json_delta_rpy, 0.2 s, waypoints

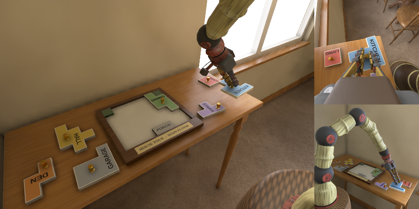R 398 -460 103, -28 -54 -79, -88 47 -1, 15. Camera 216 297 526, 50 -62 -61, -79 -62 -2

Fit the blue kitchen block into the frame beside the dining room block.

{"arm": {"position": {"x": 19.2, "y": 21.5, "z": 10.8}, "rotation": {"roll": 0.1, "pitch": 0.1, "yaw": 12.5}, "grip": 0.00}}
